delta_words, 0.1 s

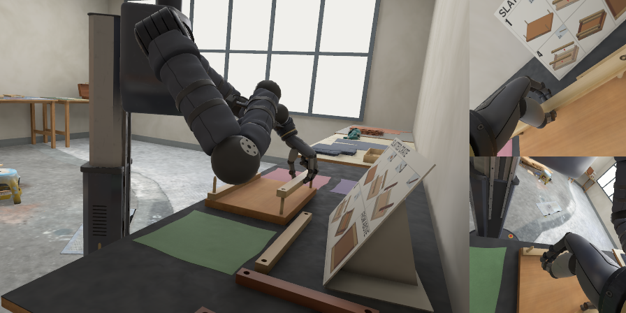R 14 197 997, -1 100 0, -56 0 83, 0, tips 14 41 124, 23 50 125, 5 50 125, -10 41 61, -22 40 55. L 234 262 1080, 0 100 0, -89 0 45, 23, tips 15 -27 124, 24 -65 125, 6 -65 125, -10 -42 56, -22 -42 51. Base. Camera 1160, 1 19 98, 100 -8 0

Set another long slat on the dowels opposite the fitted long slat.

R right 0t500502499i499498499m501499500r500500500l500500500 L right 0 close 14t501500500i500501500m500501500r500500500l501501501 B500500500
